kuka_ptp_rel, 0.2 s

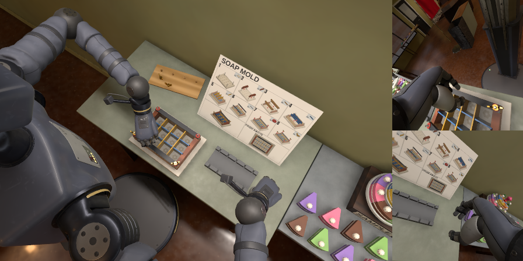R joints 99 87 -124 124 -138 44 -121, 440 -371 198, -1 0 -100, 100 -1 -1, 36, tips 15 21 125, 24 72 126, 6 72 126, -10 40 66, -21 39 59. L joints 66 39 -99 121 89 -53 -49, 284 38 146, 0 1 -100, 55 83 0, 9, tips 15 -30 125, 15 -64 125, 6 -43 74, -10 -41 66, -21 -39 59. Torso joints 877. Base. Camera 200 -334 1054, 25 28 -93, 75 -66 1

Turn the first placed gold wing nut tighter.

R: PTP_REL {A1 0.00, A2 -0.08, A3 0.00, A4 -0.01, A5 -0.02, A6 0.04, A7 0.07}
L: PTP_REL {A1 -2.64, A2 0.59, A3 0.85, A4 3.38, A5 -15.28, A6 4.22, A7 23.95}
L: GRIP(9.5)
